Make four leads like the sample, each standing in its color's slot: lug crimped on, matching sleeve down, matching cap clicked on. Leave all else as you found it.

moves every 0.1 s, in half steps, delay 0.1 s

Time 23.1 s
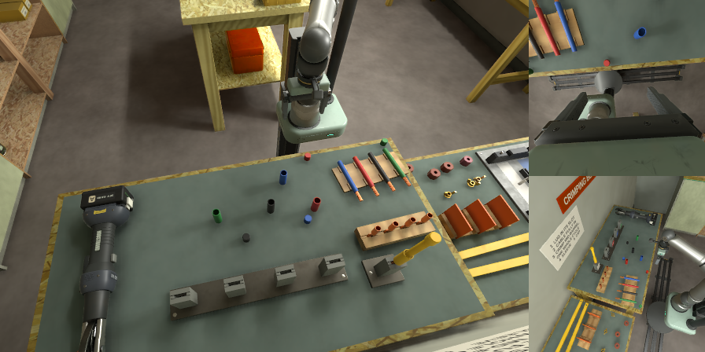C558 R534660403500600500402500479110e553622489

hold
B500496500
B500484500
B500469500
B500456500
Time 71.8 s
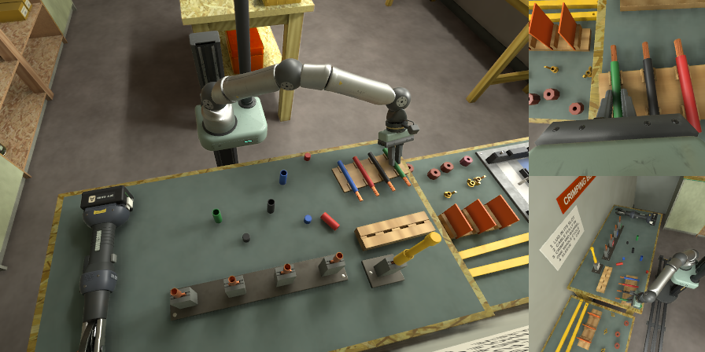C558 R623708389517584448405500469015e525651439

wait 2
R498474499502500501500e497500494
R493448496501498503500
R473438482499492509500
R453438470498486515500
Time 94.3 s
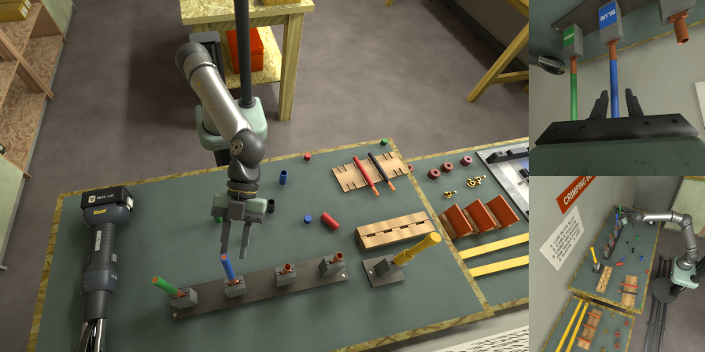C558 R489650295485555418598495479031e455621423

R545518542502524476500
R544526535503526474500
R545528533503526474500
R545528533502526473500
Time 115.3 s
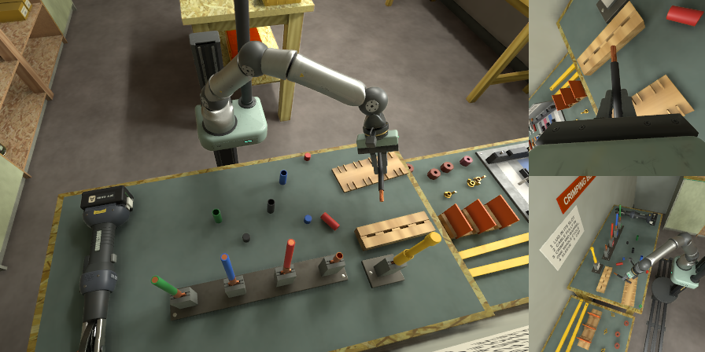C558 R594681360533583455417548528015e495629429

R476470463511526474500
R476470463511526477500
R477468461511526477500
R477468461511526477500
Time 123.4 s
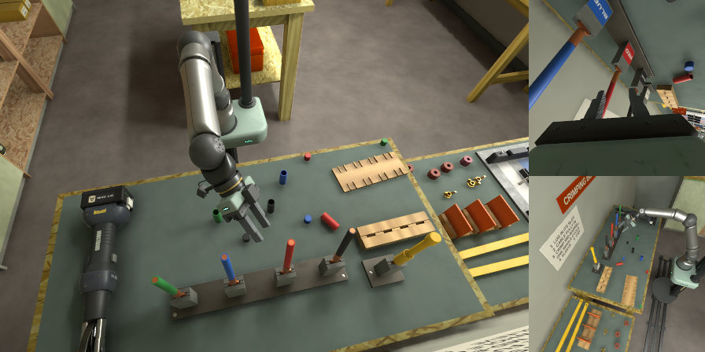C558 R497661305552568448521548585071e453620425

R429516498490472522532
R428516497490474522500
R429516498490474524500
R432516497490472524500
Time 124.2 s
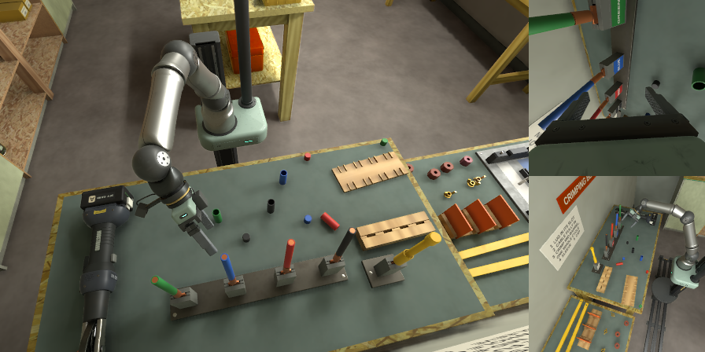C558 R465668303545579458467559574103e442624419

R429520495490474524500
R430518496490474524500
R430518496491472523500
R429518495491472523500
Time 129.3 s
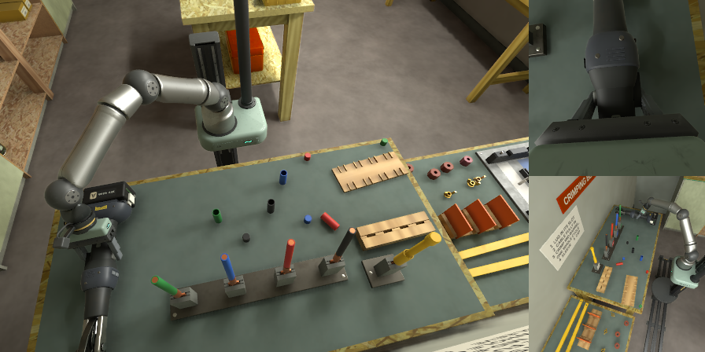C558 R394699303521586453403514481071e412639414

R552452558503504467500
R555460560505502464500
R556466558505502464500
R555462557507502465500
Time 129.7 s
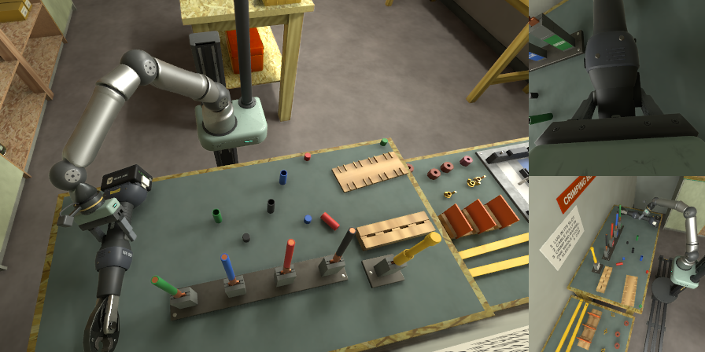C558 R406695315541578453409539486071e411631426

R556460558508502463500
R557460557508500463500
R553462556505502464500
R552460558506502462500
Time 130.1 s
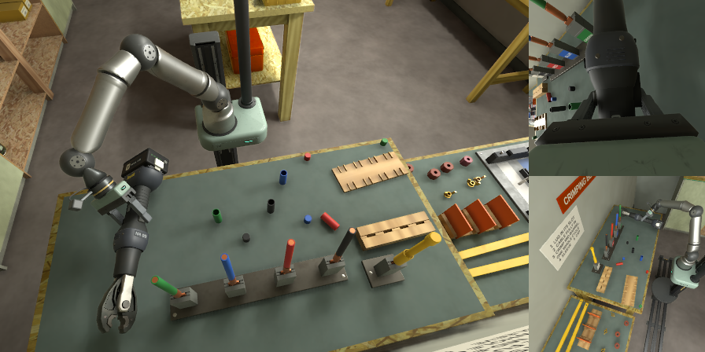C558 R418689327560565454423563490071e411626435

R552460558506502462500e497486537
R552462558508500463500
R552464558508500463500
R551464560506502462500
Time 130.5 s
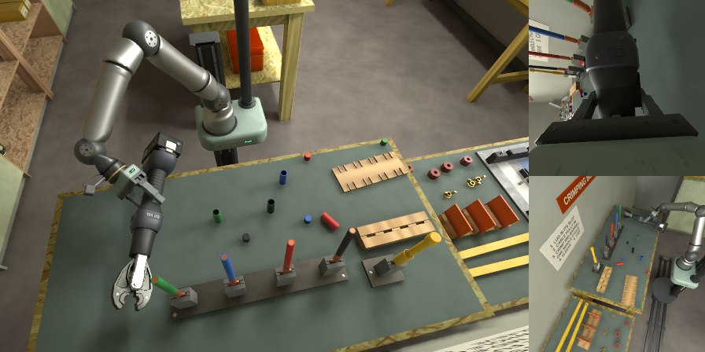C558 R429684339574548453443582496071e412621445

R550464562506502462500
R550464562506500462500
R552464558507498460500
R554464550507498460500
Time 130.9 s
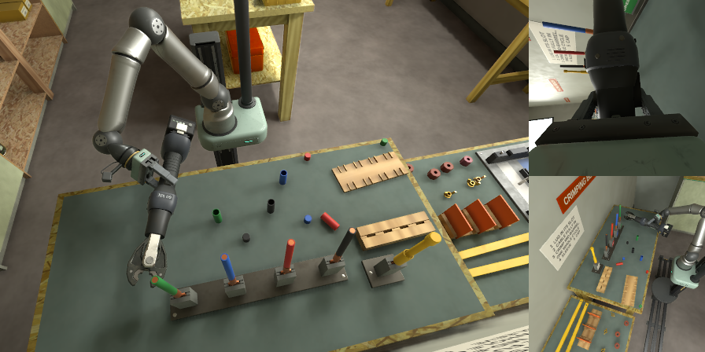C558 R439680350582530452465594499071e417617453

R557464538506498462500
R562466517505498464500
R560468500504496465500
R549472487504496473500e472512484
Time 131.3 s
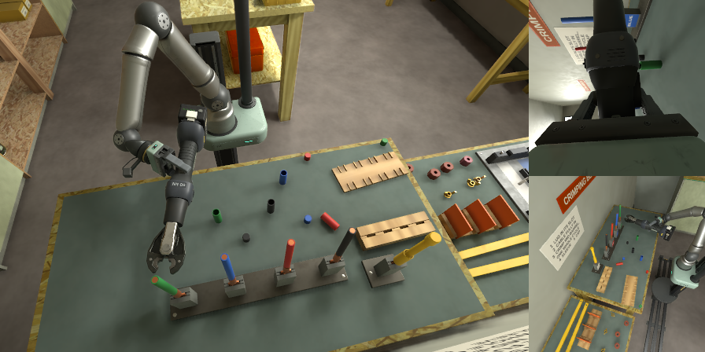C558 R453674353587509452492600504071e419616453

R534476485502496480500e471514483
R517482491501498487500e486508487
Re497504494
R501486503
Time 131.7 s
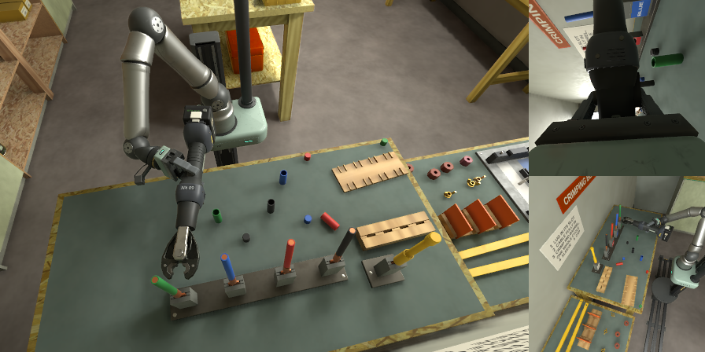C558 R457673351588503453499600504071e415618451

hold
hold
hold
hold
R500490484
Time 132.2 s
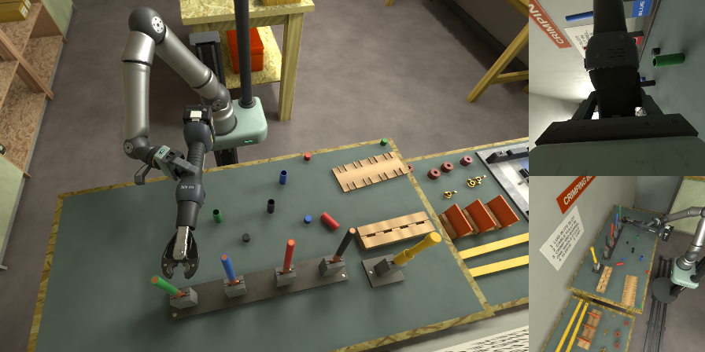C558 R457673351588503453499600504071e415618451

R499492467
R498492455
R498490455
R500488465
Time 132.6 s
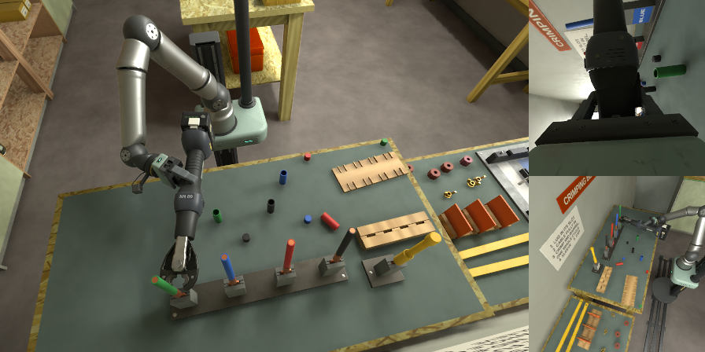C558 R457673342589503454499600505071e410622445

R501488475
R500486488501500498500
R500494496501500498510
R500496500500500500504
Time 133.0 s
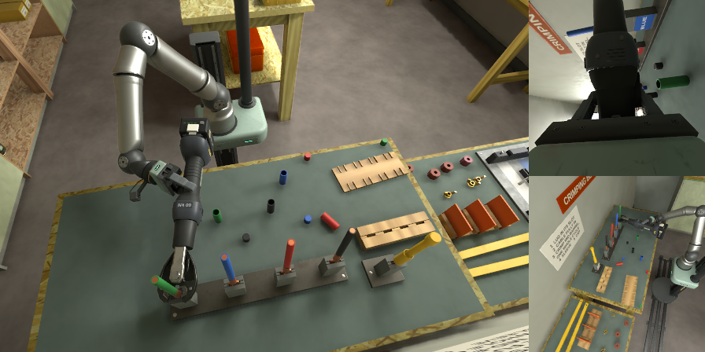C558 R457673338589502454500600505082e409624442

hold
hold
hold
hold
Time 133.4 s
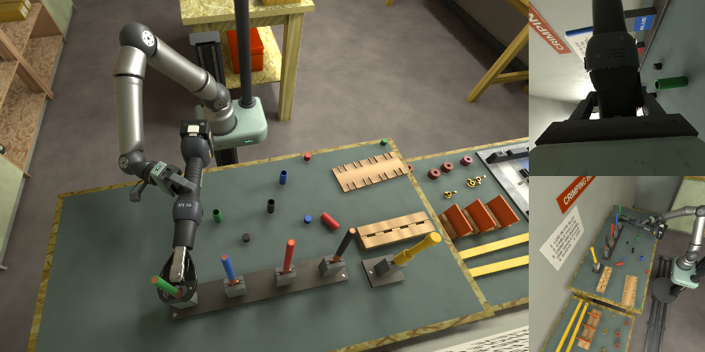C558 R457674338589503454499600504077e409624442

R501490503501500498497
hold
hold
hold
hold
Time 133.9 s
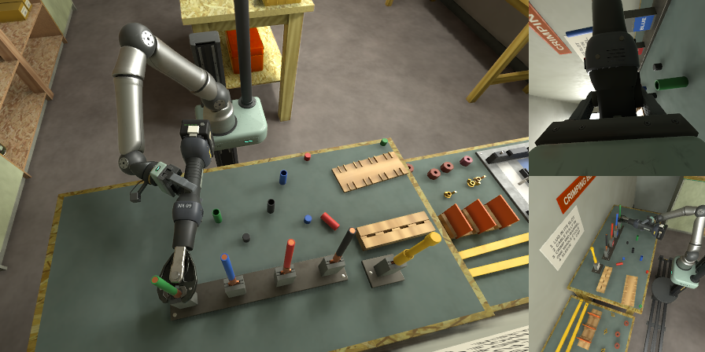C558 R457674337589503454499600505077e408624442

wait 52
R498490503501500498490
R498490503501500498490
R501490503501500498490
R501490503501500498490
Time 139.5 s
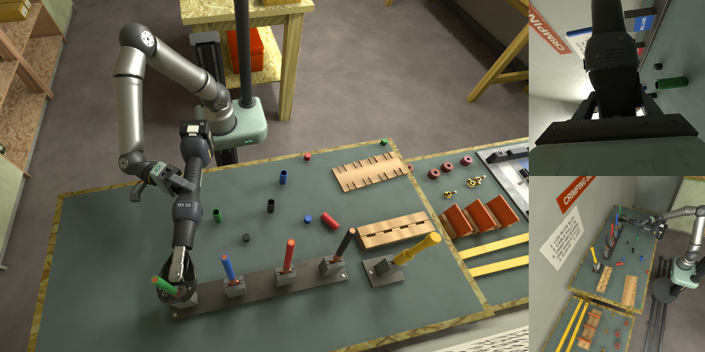C558 R457674338589502454500600504071e408624442

R501490503502500501490
R499494502
R501496503
R501496503
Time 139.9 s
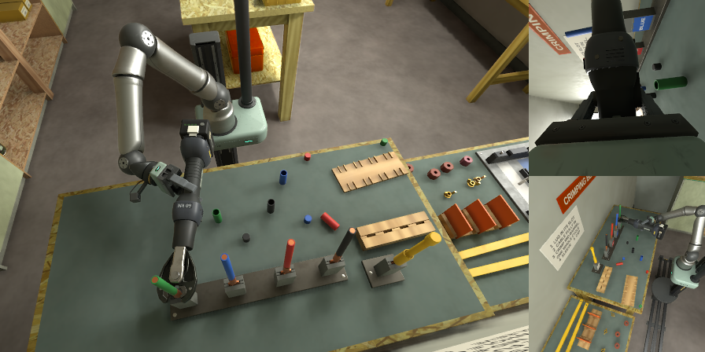C558 R457674337588503453499600505071e408624442

R500494504501500498510
R500492504501500498504
hold
R501486503
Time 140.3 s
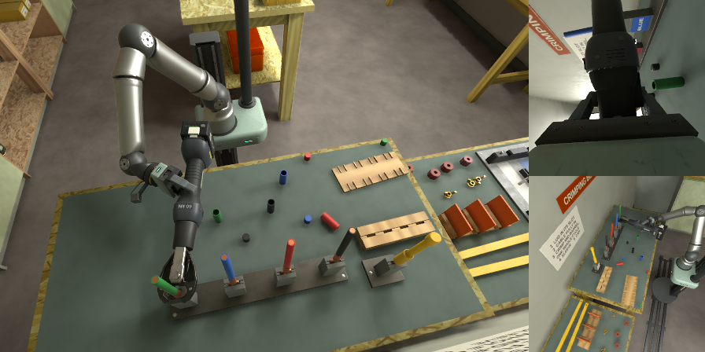C558 R457675338588503453499600505078e408624441

hold
hold
hold
hold
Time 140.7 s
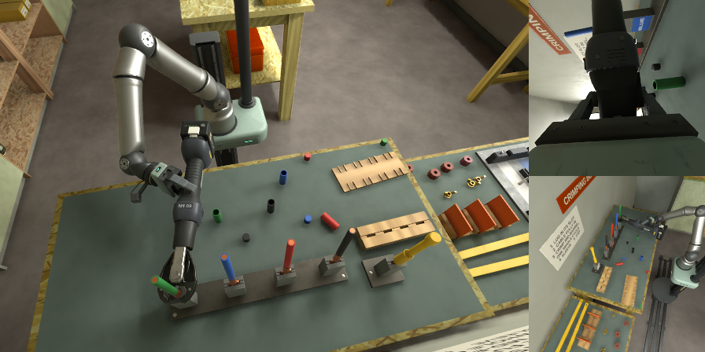C558 R457675338588503453499600505078e408624441

hold
hold
hold
hold
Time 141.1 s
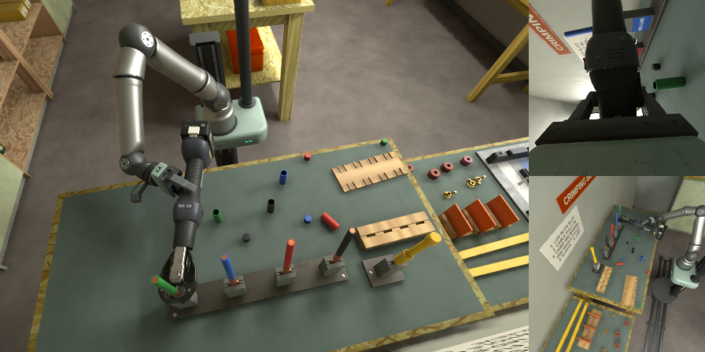C558 R457675338588503453499600505078e408624441

hold
hold
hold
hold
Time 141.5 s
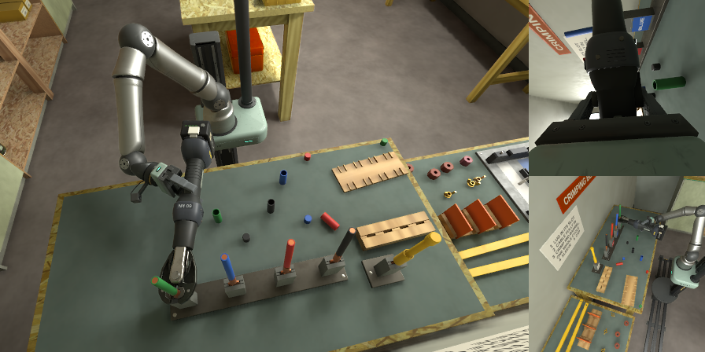C558 R457675338588503453499600505078e408624441

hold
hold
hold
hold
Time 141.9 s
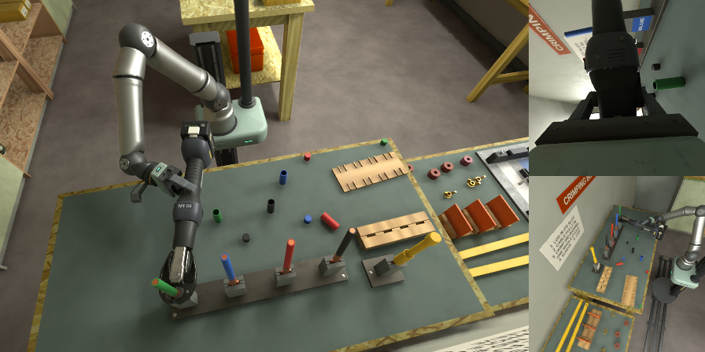C558 R457675338588503453499600505078e408624441

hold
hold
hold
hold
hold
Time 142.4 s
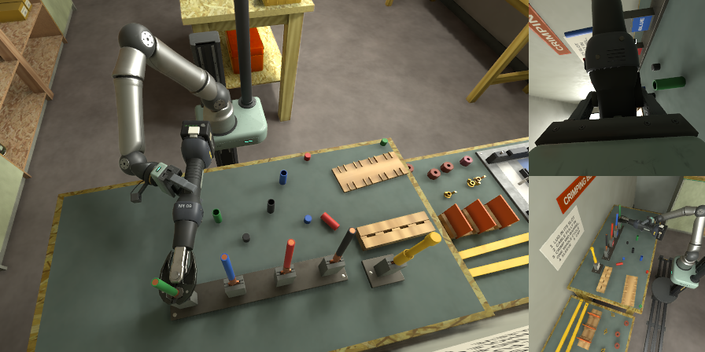C558 R457675338588503453499600505078e408624441

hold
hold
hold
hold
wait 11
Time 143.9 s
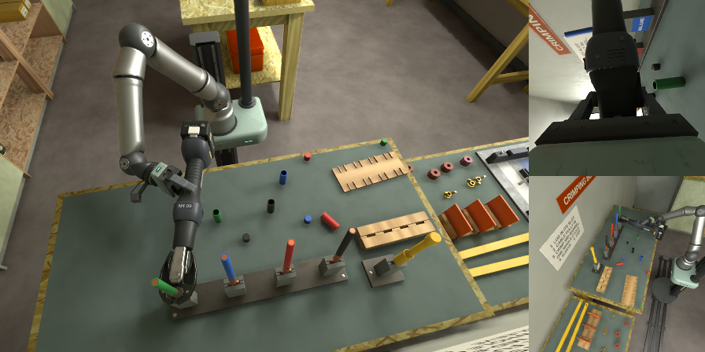C558 R457675338588503453499600505078e408624441

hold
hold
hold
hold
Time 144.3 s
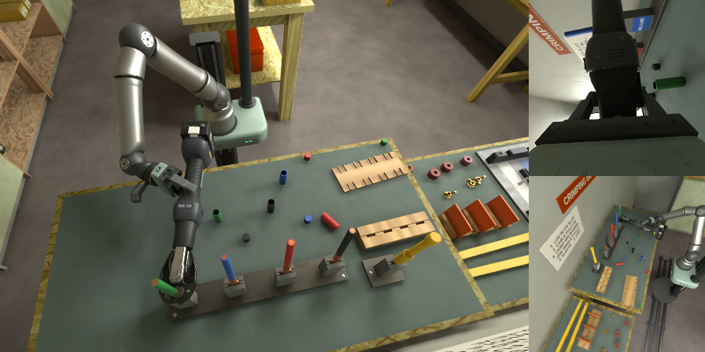C558 R457675338588503453499600505078e408624441

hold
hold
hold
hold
